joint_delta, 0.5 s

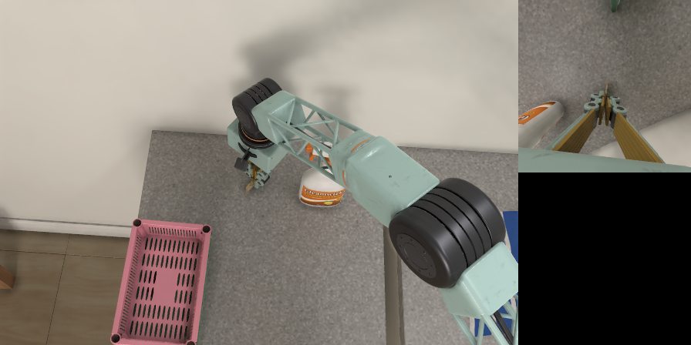R joints -41 62 60 0 58 76, 796 671 893, 0 0 -100, 57 82 0, 2. Torso joints 156. Base. Camera 181 649 2221, 43 1 -90, 7 -100 2

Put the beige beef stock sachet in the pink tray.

R491462497500541509499 B500500500
